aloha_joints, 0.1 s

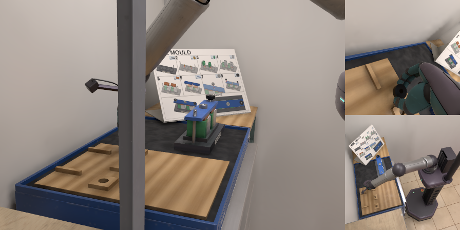R joints -18 69 -24 74 -28 28 93, 679 -53 51, 0 0 -100, 53 -85 0, 25, tips 15 26 124, 24 65 125, 6 65 125, -10 40 60, -21 40 54. Torso joints 931. Base. Camera 253 762 357, 32 -91 -25, -94 -34 3
[-0.315, 1.201, -0.413, 1.294, -0.488, 0.481, 1.625, 0.26, 0.015, 0.026, 0.124, 0.024, 0.065, 0.125, 0.006, 0.065, 0.125, -0.010, 0.040, 0.060, -0.021, 0.040, 0.054, 0.931, 0.000, 0.000, 0.000]

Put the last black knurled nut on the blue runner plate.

[-0.292, 1.019, -0.396, 1.462, -0.572, 0.411, 1.540, 0.10, 0.018, 0.058, 0.112, 0.021, 0.048, 0.119, 0.006, 0.049, 0.118, -0.010, 0.041, 0.057, -0.021, 0.041, 0.052, 0.929, 0.000, 0.000, 0.000]
